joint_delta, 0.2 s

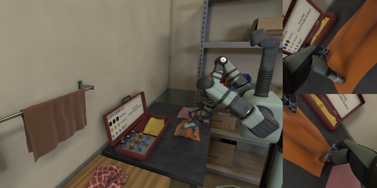R joints 142 19 34 140 42 26 12, 418 -152 39, 1 0 -100, 100 1 1, 0, tips 17 38 101, 17 51 105, 4 36 104, -11 38 102. L joints 125 0 57 128 65 22 34, 415 34 12, 2 1 -100, -100 -1 -2, 81, tips 12 11 103, 18 -89 104, 3 -89 105, -11 -90 102. Torso joints 598. Base. Camera 268 1049 616, 41 -86 -30, -90 -43 -2

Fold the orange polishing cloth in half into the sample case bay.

R498497500501501503504500t499517491i500488496m501494496r500500500 L497502498498496499495500t500500500i500500500m500499500r500500500 B500500500
